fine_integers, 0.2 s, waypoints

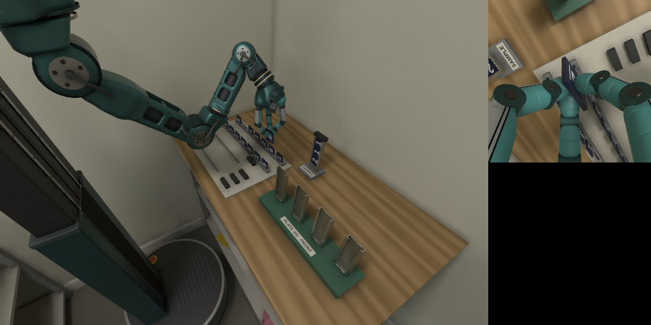R 526 -64 1097, -1 -13 -99, -58 81 -10, 2, tips 0 -7 151, 12 7 152, -6 4 151. Base. Camera 191 -587 1551, 29 66 -69, 89 -45 -5
52639,-6364,109676,9435,-29330,1912,173,0,-702,15139,1157,668,15177,-617,356,15141,0,0,0

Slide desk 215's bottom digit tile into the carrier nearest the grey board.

51364,-11341,109545,8983,-29077,1558,35,0,146,14687,-209,-83,14396,602,-397,14347,0,0,2
